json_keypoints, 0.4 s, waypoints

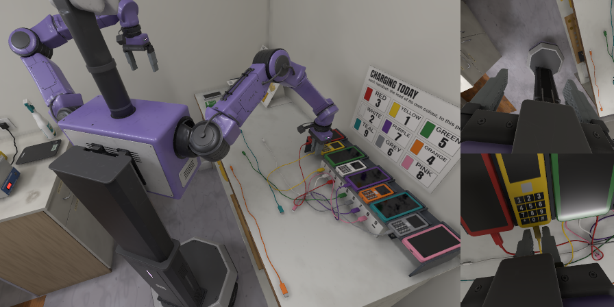R 465 -552 116, 0 0 -100, -81 -59 0, 18. L 388 172 487, 0 0 -100, 0 -100 0, 94. Base. Camera -364 -493 828, 68 30 -67, 33 -94 -9
{"right": {"points": [465.5, -552.8, 235.8, 480.7, -541.3, 115.8, 450.2, -563.6, 115.7]}, "left": {"points": [388.0, 171.9, 607.4, 388.1, 114.9, 487.4, 387.9, 228.9, 487.4]}, "base": [0.0, 0.0, 0.000]}

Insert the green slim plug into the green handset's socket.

{"right": {"points": [446.7, -496.0, 263.4, 464.8, -478.2, 143.5, 429.0, -513.2, 143.4]}, "left": {"points": [387.6, 172.6, 607.4, 387.7, 115.5, 487.5, 387.6, 229.5, 487.4]}, "base": [0.1, 0.0, 0.000]}
